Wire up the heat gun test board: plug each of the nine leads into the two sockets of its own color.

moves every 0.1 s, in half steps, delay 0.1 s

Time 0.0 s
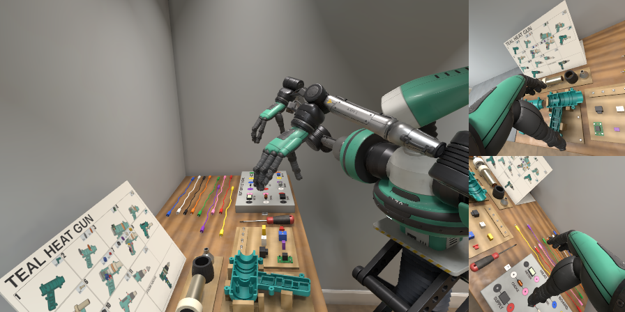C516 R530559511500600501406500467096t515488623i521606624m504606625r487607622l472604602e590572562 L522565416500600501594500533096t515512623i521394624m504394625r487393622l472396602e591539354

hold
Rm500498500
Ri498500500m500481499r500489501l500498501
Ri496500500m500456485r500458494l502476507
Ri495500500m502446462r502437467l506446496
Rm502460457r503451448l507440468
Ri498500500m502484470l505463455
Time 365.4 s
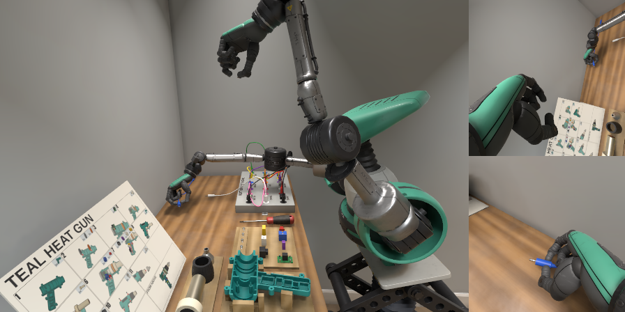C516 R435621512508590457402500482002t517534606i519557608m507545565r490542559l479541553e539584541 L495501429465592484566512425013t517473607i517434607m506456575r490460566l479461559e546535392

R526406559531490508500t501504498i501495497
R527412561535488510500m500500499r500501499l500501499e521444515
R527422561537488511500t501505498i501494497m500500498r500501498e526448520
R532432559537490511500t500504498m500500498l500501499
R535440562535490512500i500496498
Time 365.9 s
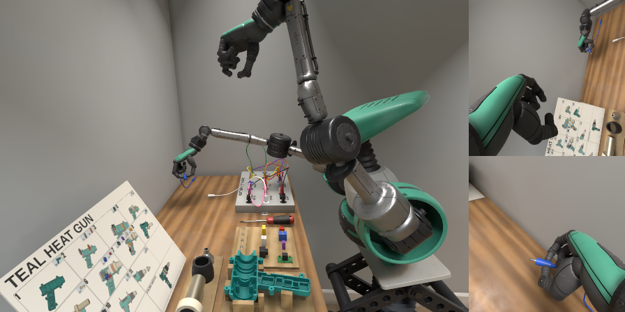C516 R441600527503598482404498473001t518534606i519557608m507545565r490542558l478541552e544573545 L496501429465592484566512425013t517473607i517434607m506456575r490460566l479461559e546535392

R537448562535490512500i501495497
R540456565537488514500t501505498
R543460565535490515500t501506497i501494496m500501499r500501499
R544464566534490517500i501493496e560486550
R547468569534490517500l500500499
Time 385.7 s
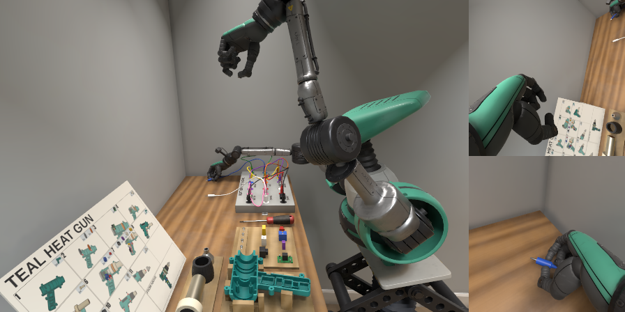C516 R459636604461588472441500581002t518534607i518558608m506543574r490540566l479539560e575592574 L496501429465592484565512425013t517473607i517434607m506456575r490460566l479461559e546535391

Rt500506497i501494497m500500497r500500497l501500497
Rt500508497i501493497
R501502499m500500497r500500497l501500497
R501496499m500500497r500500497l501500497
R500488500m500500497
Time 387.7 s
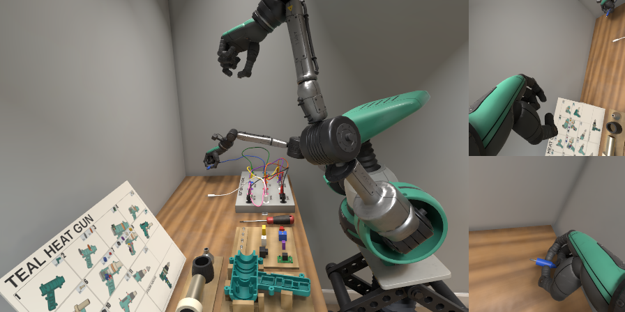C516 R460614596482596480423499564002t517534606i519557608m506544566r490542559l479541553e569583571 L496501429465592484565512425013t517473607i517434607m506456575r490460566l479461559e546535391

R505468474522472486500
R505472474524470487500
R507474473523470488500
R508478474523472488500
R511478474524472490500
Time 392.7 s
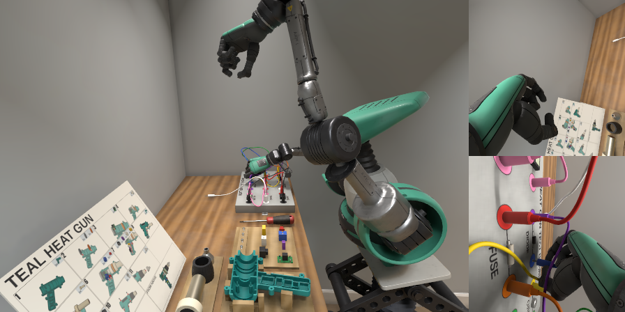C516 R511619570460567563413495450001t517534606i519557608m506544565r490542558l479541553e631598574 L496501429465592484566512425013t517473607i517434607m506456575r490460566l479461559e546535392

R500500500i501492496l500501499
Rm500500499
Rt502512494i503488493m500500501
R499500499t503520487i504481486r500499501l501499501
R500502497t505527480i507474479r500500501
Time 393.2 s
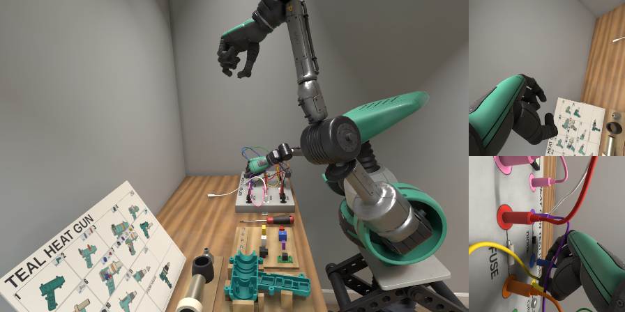C516 R511619570460567563413495450001t517535606i518557608m506545563r490543556l478542551e631598574 L496501429465592484565512425013t517473607i517434607m506456575r490460566l479461559e546535392

R500510497t505527480m500500499r499500500
R501518499l500501499
R501524499t505527480i507473478r500501499
R503524500
R503528500
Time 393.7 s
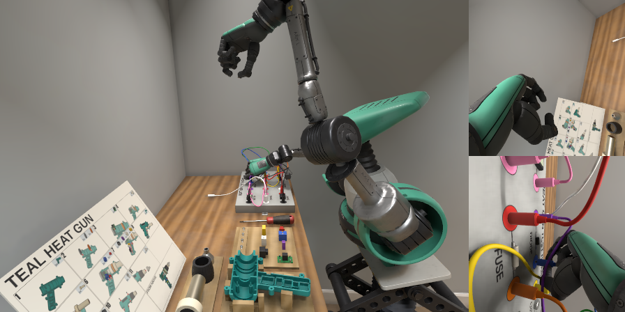C516 R511621570460566563413495450000t515537605i518558609m506545563r490543557l478542551e631598574 L496501429465592484565512425013t517473607i517434607m506456575r490460566l479461559e546535392

R501528501
R501522501
hold
hold
hold
R500522500
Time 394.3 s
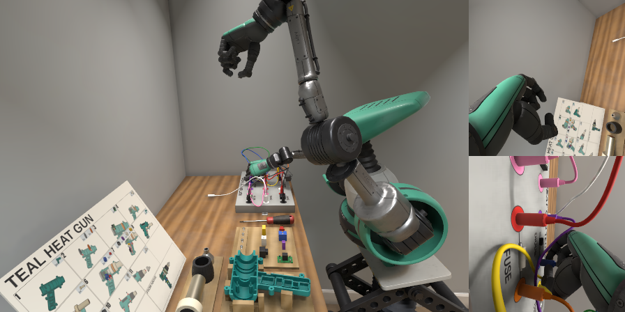C516 R511622570459566563414494450000t514537605i518558609m506545563r490544556l478542551e632598574 L496501428465592484565512425013t517473607i517434607m506456575r490460566l479461559e546535392

R501524499500502497500
R501524501
R500524503
hold
hold
R500524500
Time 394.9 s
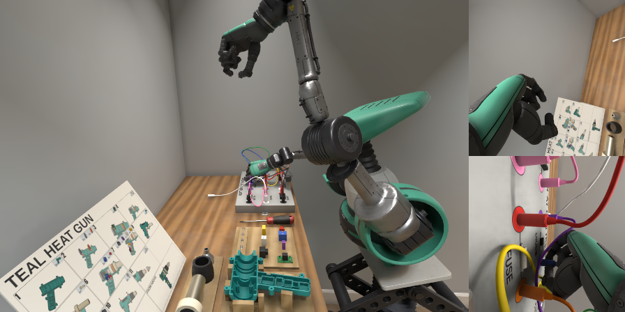C516 R511623570459566563413494451000t513538604i518559609m506545563r490544556l478542551e632598574 L496501428464592484565512425013t517473607i517434607m506456575r490460566l479461559e546535392

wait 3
R500516500t508523485i507474480r500499500
R500510500t506511495i503486490m500499504r500499502l500500502
R500506500t504497502i500501497m500498508r500498505l501497505
R501500499t504490502i499508498m500500507r500499506l501497507
R504494496t504489502i498509499m500500505r500499505
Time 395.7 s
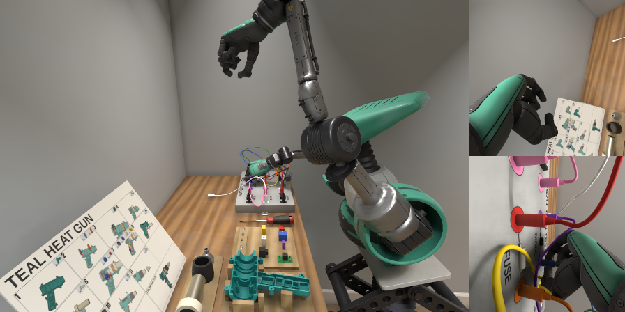C516 R511623569460567563413495451003t516534606i518561607m507543570r490542561l479539556e632597574 L496501429465592484565512425013t517473607i517434607m506456575r490460566l479461559e546535392

R504482493t502491501i498508501m500500503r500499504l500500504
R506460489t502494501m500500504r500499504l500500502e494504503
R507434487t501497500e490502501
R507410487t500500499i500499500m500500501e479500510
R506404491t499503500i500498500
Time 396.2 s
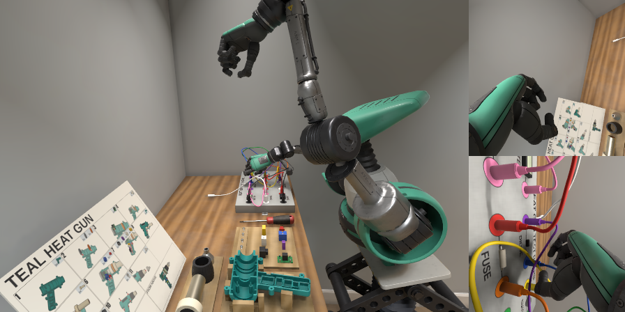C516 R512610567460567563413495451017t519524607i517568608m507544574r490540566l479539560e630598575 L496501429464592484565512425013t517473607i517434607m506456575r490460566l479461559e546535391

R503434494t499503500
R501474499
Ri500499500
hold
R499498499
R497488483493510496500
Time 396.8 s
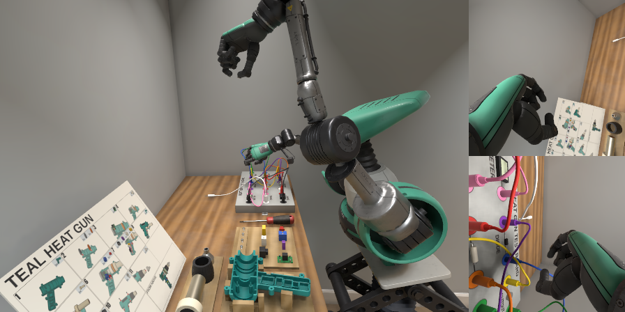C516 R513601566461567563413495451012t518528607i517566608m507543574r490540566l479539560e627597576 L496501429465592484565512425013t517473607i517434607m506456575r490460566l479461559e546535391

R494474463486524492500
R492468453482532490500
R490472456480534492500
R490476465479534493500
R488480469479534493500
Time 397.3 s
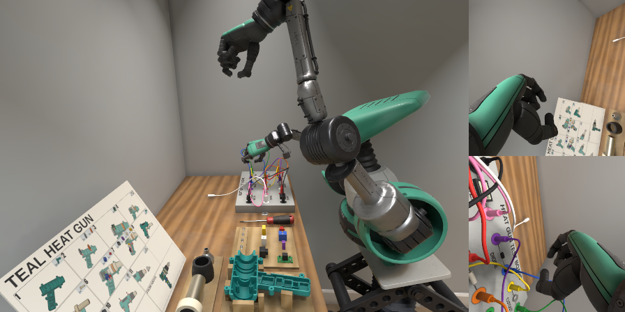C516 R512596557479577560404496472012t518527607i517566608m507543574r490540566l479539560e609589580 L496501429465592484565512425013t517473607i517434607m506456575r490460566l479461559e546535391

R486482472479534496500
R483486475480534497500
R480488478479534499500
R480490480479534499500
R477492483477534500500
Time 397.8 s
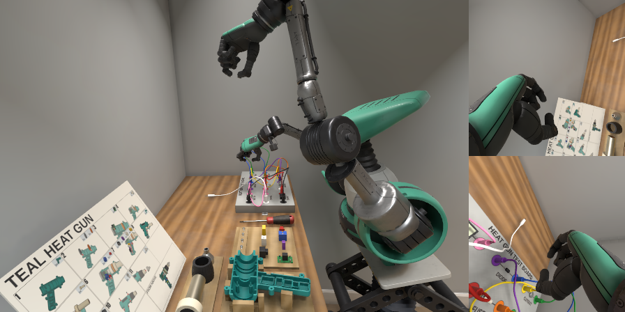C516 R508592550498588547400496503012t518527607i517566608m507543574r490540566l479539560e592582578 L496501429465592484565512425013t517473607i517434607m506456575r490460566l479461559e546535391

R476496485479534502500
R474498486479534504500
R473500488480534506500e467482488
R472500489480532506500
R472500489479532507500
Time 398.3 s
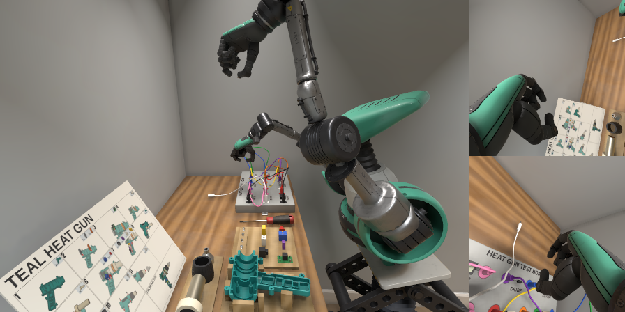C516 R503592546507595530405497531012t518527607i517566608m507543574r490540566l479539560e583579576 L496501429465592484565512425013t517473607i517434607m506456575r490460566l479461559e546535391

R472504489480534509500
R472504492482534510500
R470506493483534511500
R472508495482534513500
R472508495483534514500
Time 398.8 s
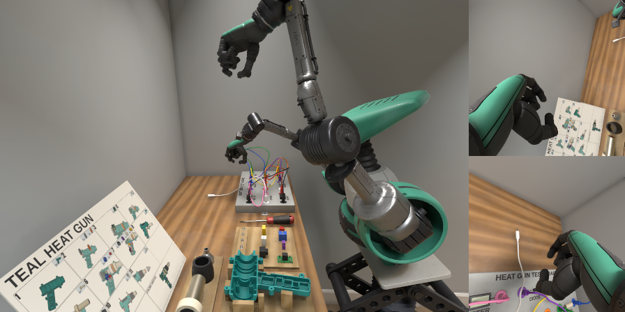C516 R495593543506599511419498558012t518527607i517566608m507543574r490540566l479539560e576577573 L496501429465592484565512425013t517473607i517434607m506456575r490460566l479461559e545535391

R470510496485534516500
R470512496485534516500
R472514497486534517500
R472514497486534517500
R473516499489534517500e484500493
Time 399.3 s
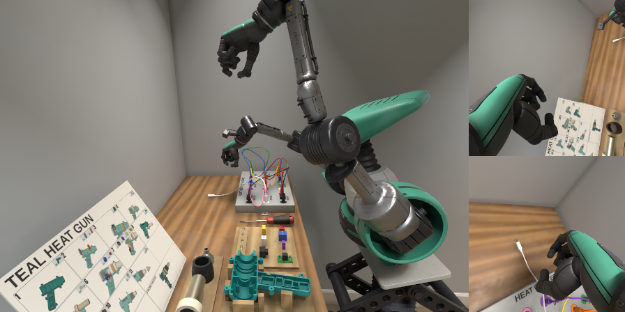C516 R487597541492600496443499582012t518527607i517566608m507543574r490540566l479539560e570578571 L496501429465592484565512425013t517473607i517434607m506456575r490460566l479461559e545535391

R473518499490534518500e487500493
R475520500492534520500
R473520502490534521500
R475524503492534520500
R475528503495534520500
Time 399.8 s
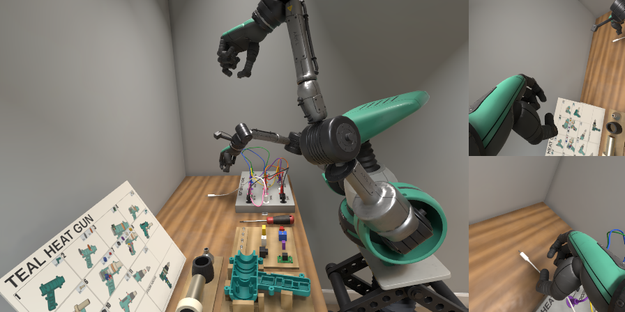C516 R479602541473596492470500595012t518527607i517566608m507543574r490540566l479539560e567579569 L496501429465592484565512425013t517473607i517434607m506456575r490460566l479461559e546535392

R475530503496534521500
R473536507497534523500
R472542509499532521500
R463558514499524516500
R453574519499514510500e479520487
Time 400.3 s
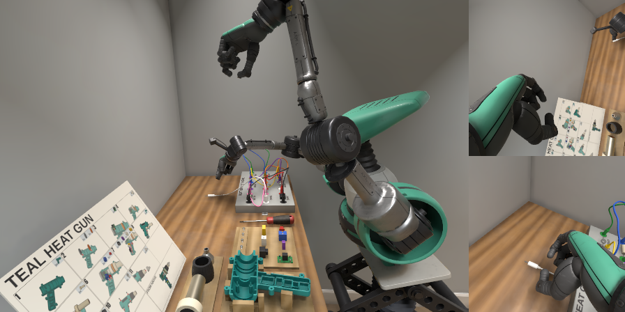C516 R472610543456590499496500600012t518527607i517566608m507543574r490540566l479539560e563583567 L496501429465592484565512425013t517473607i517434607m506456575r490460566l479461559e546535392

R463560517
R485528507
hold
hold
hold
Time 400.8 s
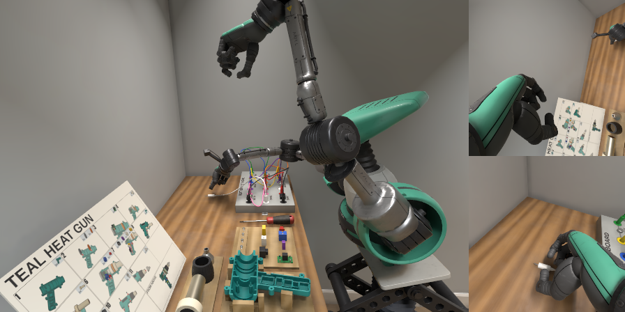C516 R465621545452588501503500600012t518527607i517566608m507543574r490540566l479539560e560586565 L496501429465592484565512425013t517473607i517434607m506456575r490460566l479461559e546535392

hold
R500526511
R500550520500496500500
R503564523
R502558518500496500500
